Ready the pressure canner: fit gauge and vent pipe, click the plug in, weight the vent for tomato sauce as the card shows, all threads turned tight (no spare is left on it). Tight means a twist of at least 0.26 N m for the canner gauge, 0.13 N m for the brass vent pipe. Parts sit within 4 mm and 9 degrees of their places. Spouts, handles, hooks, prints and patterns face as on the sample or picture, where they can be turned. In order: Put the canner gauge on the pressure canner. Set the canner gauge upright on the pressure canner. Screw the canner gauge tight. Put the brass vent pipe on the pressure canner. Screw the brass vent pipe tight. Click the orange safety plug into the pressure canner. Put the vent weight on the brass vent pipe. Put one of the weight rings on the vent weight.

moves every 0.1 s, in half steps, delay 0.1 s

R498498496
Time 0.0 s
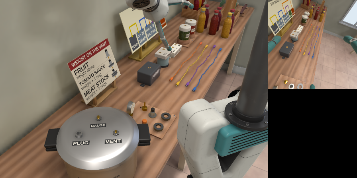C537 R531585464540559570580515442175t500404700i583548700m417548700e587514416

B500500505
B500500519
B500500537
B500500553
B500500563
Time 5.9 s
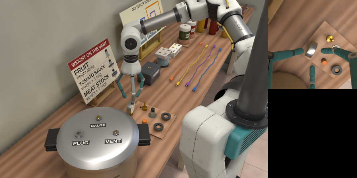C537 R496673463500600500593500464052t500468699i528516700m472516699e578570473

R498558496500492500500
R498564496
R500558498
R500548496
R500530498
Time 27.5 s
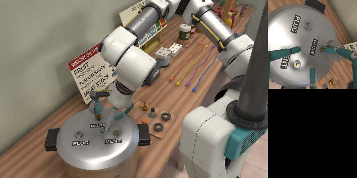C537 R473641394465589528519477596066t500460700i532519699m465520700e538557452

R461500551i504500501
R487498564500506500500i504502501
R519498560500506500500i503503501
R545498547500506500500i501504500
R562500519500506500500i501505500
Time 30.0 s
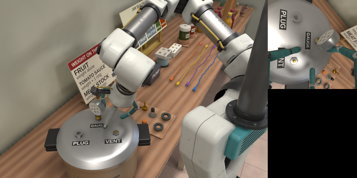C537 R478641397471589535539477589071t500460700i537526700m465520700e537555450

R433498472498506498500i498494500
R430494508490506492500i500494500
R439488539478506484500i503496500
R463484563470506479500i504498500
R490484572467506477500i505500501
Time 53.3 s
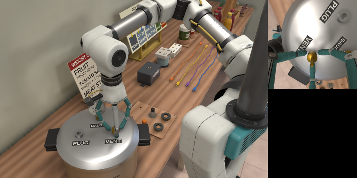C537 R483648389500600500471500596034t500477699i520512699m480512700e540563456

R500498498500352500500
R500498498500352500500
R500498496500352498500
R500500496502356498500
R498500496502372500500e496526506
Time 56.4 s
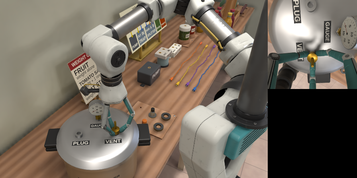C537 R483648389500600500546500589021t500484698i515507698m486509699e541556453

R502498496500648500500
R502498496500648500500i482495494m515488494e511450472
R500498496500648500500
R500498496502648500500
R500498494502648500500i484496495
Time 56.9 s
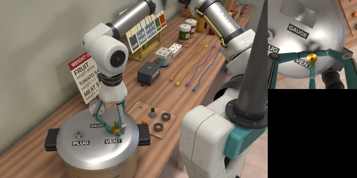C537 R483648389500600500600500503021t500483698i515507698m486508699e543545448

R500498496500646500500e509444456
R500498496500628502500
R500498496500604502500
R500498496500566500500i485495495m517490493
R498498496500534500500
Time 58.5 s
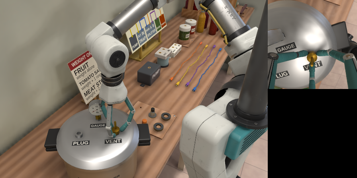C537 R484648389500600500572500431026t500480699i516509699m483509700e544538442

R500498498500352500500i502502500m498502500e495552538
R500498498500352500500t500499501
R500500498500352500500i502501501
R500500498500352500500t500499501
R500500498500352500500t500499500e493552528
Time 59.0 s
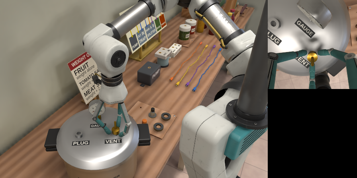C537 R484648389500600500596500528032t500478699i519511699m480511700e542549450

R500498498500352500500
R500498496500352500500
R500498496502352500500
R500500496502354498500e492544516
R498498496502354498500
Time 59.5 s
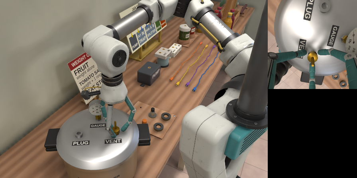C537 R484648389500600500513500599034t500477699i520511700m480511700e541560455

R498498496500352498500
R500498496500352498500e496538514
R500500498500352500500
R500498498500352500500
R500500496500352500500
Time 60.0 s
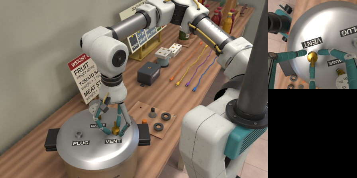C537 R483648389500600500420500560034t500477699i520511700m480511700e539568457

R500498498500354498500e496534508
R500500498500372498500
R500498496500396500500
R500498496500434500500
R500498496500466500500
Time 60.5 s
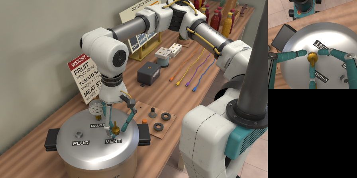C537 R484648389500600500404500473034t500477699i520511700m480511700e538575459

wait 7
R500500498
hold
hold
Rt500505500i495498500m505498500
R498498498
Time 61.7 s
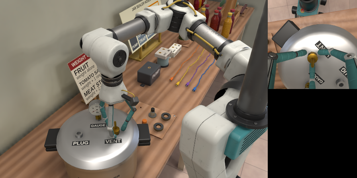C537 R484648389500600500407500465034t500477699i520511700m480511700e538576459

Rt500505500i495497500m505498500
R498498498500506500500i496498499m503498499
R500498496500526500500t500505498i491495497m509495497
R500498496500552500500t500510496i485492494m514492494
R500498496502588500500t500507497i488494495m511493495e506476498
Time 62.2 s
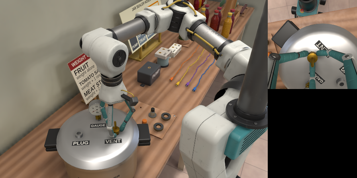C537 R483648389500600500405500468023t500483699i516509700m485509699e538576459

R500498496502618500500m510493496
R500496496502638500500i489494496
R500496498500646502500e510466494
R500496498500648502500t500507498i488494496m510492496
R500498498500648502500t500509497i487493495m512491495
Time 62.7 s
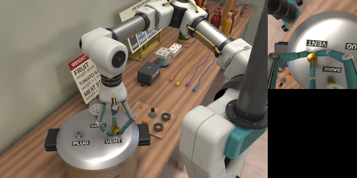C537 R483648389500600501411500545021t500483698i515508699m486509699e538570458

R500498496500648500500t500510497i484492494m514490495e510462492
R500496496500648500500t500511497m515490494
R500496496500648500500
R500496496500648502500m514490494
R500498498500648502500i484491494e512456486
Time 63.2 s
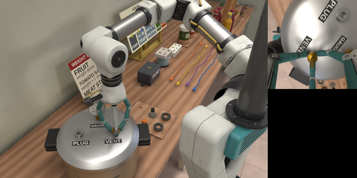C537 R483648389500600500495500600021t500484698i515508699m486509699e540562456

R500496498500648502500
R500496496500648500500
R500498496500648500500e509452476
R500498496500648500500t500510497i486493495m512491495
R500496496502648500500t500511496i484492494m514490494
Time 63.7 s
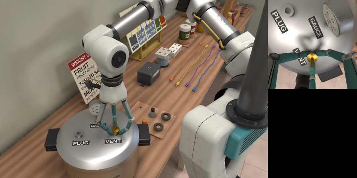C537 R483648389500600500585500553021t500483698i515508699m486509699e542553452

R500496496500648500500e511448468
R500498498500648500500
R500498498500648500500
R500496498502644500500
R498496498502628500500
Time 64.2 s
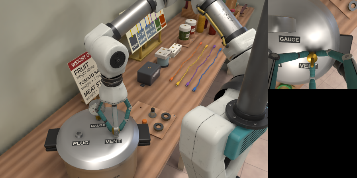C537 R484648389500600500588500453021t500483698i514508699m486508699e543542445

R498496498500606500500e509458466
R500496498500568502500t500509497i488492495m512491495
Rt500506498i491494496m509492496
hold
hold
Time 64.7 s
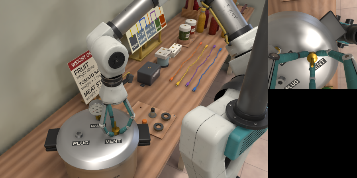C537 R483648389500600500540500408021t500483698i515508699m485509699e545534439

hold
Rt500505499i492495498m507494498
R500496498500496500500t500502499i497498499m502498499
R500498498500474500500t500499500i501500500m499500500
R500498498500448498500t500499500i501501500m499500500
R500498496500410498500t500498500i502501500m499501500
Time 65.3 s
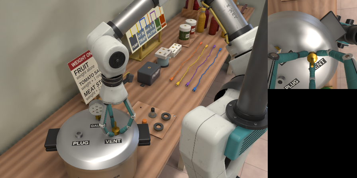C537 R483648389500600500544500410024t500482698i516509699m483509699e545534439

R498498496500382500500t500498500m499501500
R500498496500362500500
R500498498500354500500t500499500e491556540
R500498498502352500500i502501500m498501500
R498500496502352500500t500498501m498502500
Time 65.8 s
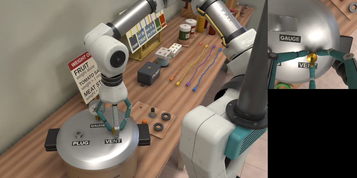C537 R484648389500600500594500466028t500479698i518510699m482510699e543544447

R500500496500352500500i502501500
R500500496500352500500i501501500m499501500e493552528
R500498498500352498500t500499500
R500498496500352500500
R500498496500352500500
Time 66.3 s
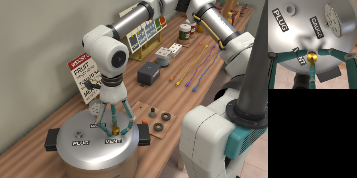C537 R483648389500600500569500573034t500477699i520512699m480512699e541554453

R500500498500352500500e494546518
R500498498500352500500
R500498496502352500500
R498498496500352500500e494536510
R500500498500352498500
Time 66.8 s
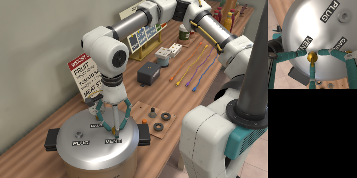C537 R483648389500600500471500596034t500477699i520512699m480512699e540564457

R500500498500354498500
R500498496500352500500
R500498496500352500500
R498498496500356500500e498532510
R500498496502372500500
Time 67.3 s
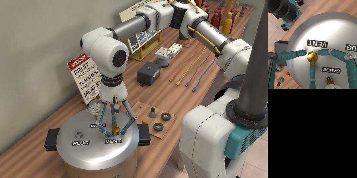C537 R484648389500600500402500522034t500477699i520512699m480512699e538572459

R500498498502396500500
R500498498502432500500
hold
hold
R500500496
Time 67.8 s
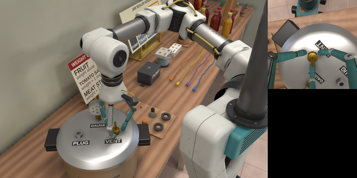C537 R483648389500600500407500464034t500477699i520512699m480512699e538576459

hold
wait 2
R500498496t500502500i498499500m502499500
Rt500504500i496498500m504497500
R500496496500502498500t500504500i496498500
R500496496500506498500t500504500i496498500m504498500
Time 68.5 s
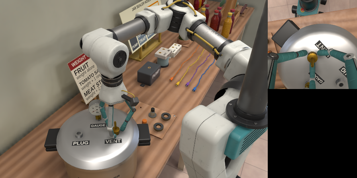C537 R483648389500600501407500464028t500480699i517510699m483510699e537576459

R500498498500526500500t500504500i497498500m501500500
R500498498500552500500t500506498i491495497m509495497
R500498498500588500500t500515494i480488491m521487491e508482500
R500498496500618500500t500521491i471484486m529482486
R500498496500636500500i470484486m529481486
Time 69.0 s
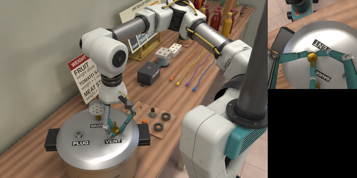C537 R483648389501600500400501496021t500484698i515508699m486510699e538574459

R500498496500644502500t500521492i471484486e512464496
R500496496500646502500t500522492i469482485m530479485
R500496498500648500500t500525490i466479482m534477482
R500496498500648500500t500528489i463478480m537475480
R500496498500648500500e508462488
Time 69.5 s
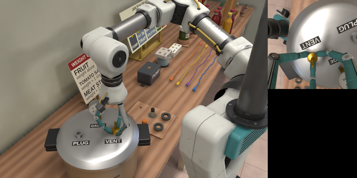C537 R483648389500600500445500583019t500485698i514508698m487509699e539567457

R500496496502648500500t500528488i462478480m536475480
R500496496502648500500
R500498496500648500500e510458486
R500496496500646502500
R500496496500646500500
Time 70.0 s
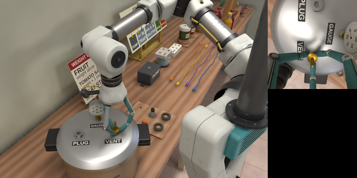C537 R483648389500600500546500589019t500484698i514508698m487509699e540559455

R500498496500646500500e510454480
R500496496500648500500m535475480
R500496496502644500500
R500496496502618500500
R500498496500586500500
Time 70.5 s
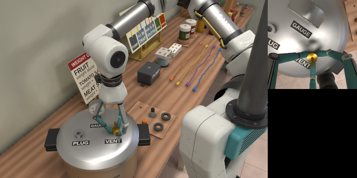C537 R483648389501600500600499506019t500484698i514508698m487509698e542549450

R500498496500474500500e500512508
Rm534474480
hold
R500498496500482500500
Ri465477481m537477480
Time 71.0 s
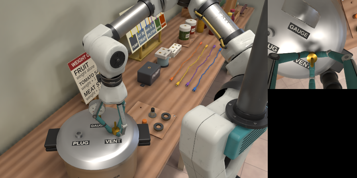C537 R484648389501600500600499509019t500484698i512509698m485507699e542548449

R500498496500502500500
R500496494500514502500
R500496494500526502500i466476480
R500496494500538502500
R498496496500546500500
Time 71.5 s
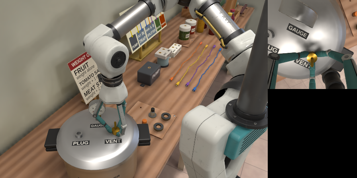C537 R484648389500600500600500503019t500484698i513508698m486508699e542548449

R498496496500552500500
R498496496500556500500
R498496496500560500500
R498496496500560500500e506474484
R498496496500560500500m535475480
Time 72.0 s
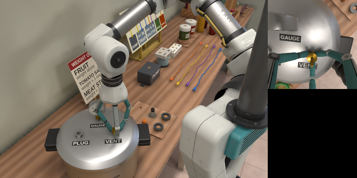C537 R484648389500600500593500463019t500484698i513508698m487508698e543545447

R498496496502560502500
R498496496500560500500
R498496496500560500500
R498496496500560500500
R498496496500560500500
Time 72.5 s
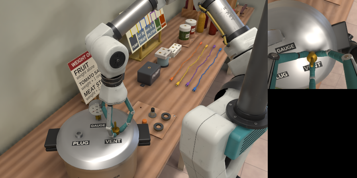C537 R484648389500600500569500428019t500484698i513508698m486508698e544539444

R498496496502560500500
R498496496500560500500
R498496498500560500500
R500496498500558500500
R500496498500554500500
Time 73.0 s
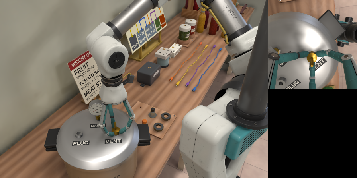C537 R483648389500600500532500405019t500483698i513507698m486508698e544535440

R500494496502550500500
R500496498502548500500
R500496498500546500500e506476478
R500496498500546500500t500529489i464478480m533474480
R500494498500546500500
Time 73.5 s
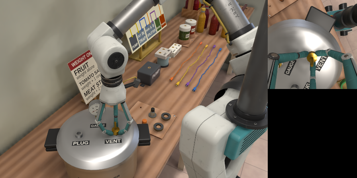C537 R483648389500600500497500400019t500483698i514506698m488509698e545531435

R500496498500546500500i463479480m532472481
R502496498500546500500
R502496498500546500500i462481480m531472481
R502496498502546500500
R502496498502546500500m530470480
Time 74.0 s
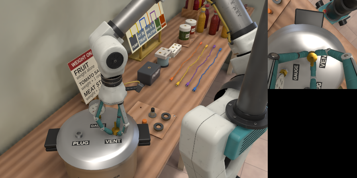C537 R483648389500600500465500406019t500483698i516504698m489510698e546526430

R504496496500546500500i459483479m527468481
R504496496500546500500i458485479m527468481
R506496494500542500500i456487479m526469481
R506496494t501529488i455489479m525469482
R502498496500498500500t501529488i453491479m523468482
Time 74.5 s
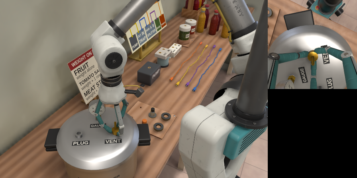C537 R483648389499600500438500421020t500483698i519501698m491509698e546523425

Rt501530488m524466481
Rt501529488i457492480m527464480
hold
Rt501529489i456492480m527464480
hold
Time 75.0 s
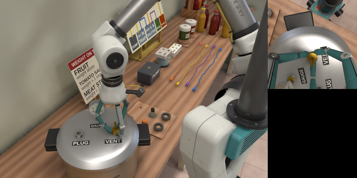C537 R483648389499600500441500419019t500484698i516502698m488509698e546523426

R496496500500508500500t501529488i456494479
R496496500500518500500t501529488i455494479m527463479
R496494500502520498500
Rt501529488i454495479m526462479
Rt501529488i454497479m525461479
Rt501529488
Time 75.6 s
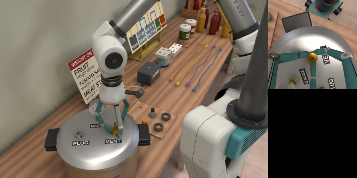C537 R483648389500600500435500424019t500484698i516502698m488509698e546522424

Rt501529488i453498479m525460479
Rt501528489
R500498498500500500500t501528489i452499479
Rt501528489i452500479m525459479
Rt502528489
R498498498t502528489i452501479m526459478
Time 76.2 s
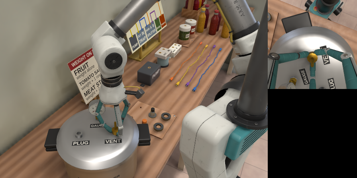C537 R483648389500600500435500424019t500484697i515503698m487508698e546522424

R500498498500500500500t502528489
Rt502528489i452502479
Rt502528489
Rt502528489i451502478
Rt501524491i458494481m524465482
R498496498500504500500t501510497i482500495m512488495
R496494500500506500500t500499500i501500500m501500500
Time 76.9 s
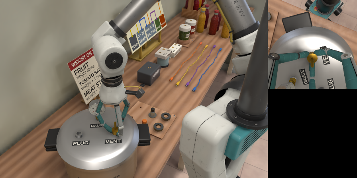C537 R483648389500600500436500423019t500484697i515503698m486508699e546522425

Rt500499500i501501500m499500500
Rt500498500i500502500m497499500
R498496496502502500500t500498500i499502500m497500500
Rt500496500i501503500m496502500
R498498496t500498500i501503499
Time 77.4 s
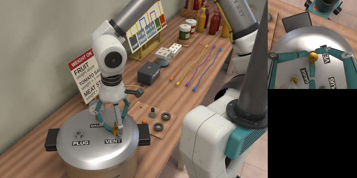C537 R483648390500600500434500425026t500481698i520504699m483509699e546522425

Rt500500499i500503499
Rt500501500
Rt500501500i499500500
Ri500499500
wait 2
R500496498
R500476498
R500450498
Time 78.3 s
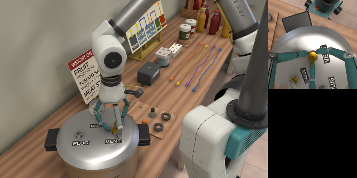C537 R483648389500600500434501425030t500480698i520506698m481511699e546522424

R508424510496496508500
R517412530490492516500t500499500i501502500m499501500
R537438567483482526500t500497501i501504501m498501500
R552478599481472534500t500496502i501505501
R561522617485462538500e665586654
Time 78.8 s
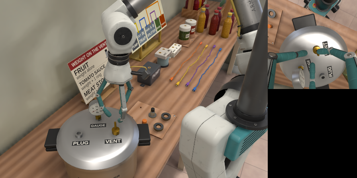C537 R484635393493600496438492422032t500479698i521508699m480512699e561519431

R565548622493456538500i500502500e664626658
R561562615505452534500t500499500e649646639
R558568611515452528500i500501500e633654613
R552574607524452519500e604632576
R548580603528452509500e583618556
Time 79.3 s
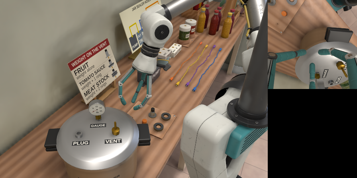C537 R497644420470594486472477407036t500475699i521512699m479512699e593543461

R544584597530452497500e547592537
R540588593530452485500e517576530
R534590585527456477500e489566526
R528590573523462471500e462552521
R519586556517470468500
